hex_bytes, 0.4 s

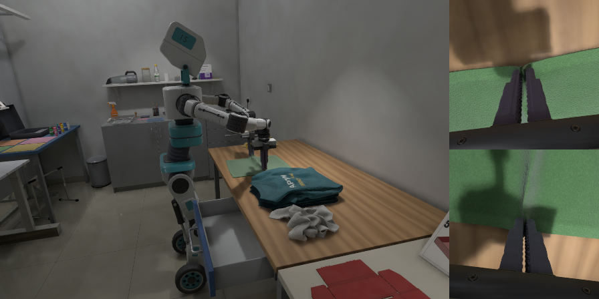R 204 543 1376, 1 100 2, 99 -2 17, 5. L 156 543 1633, 2 100 -2, 98 -2 18, 8. Base. Camera 1381, -1 29 96, 100 5 0

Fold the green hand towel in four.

8107ED5AB79087081BFFF80080B5AC78577E81CF31800800800
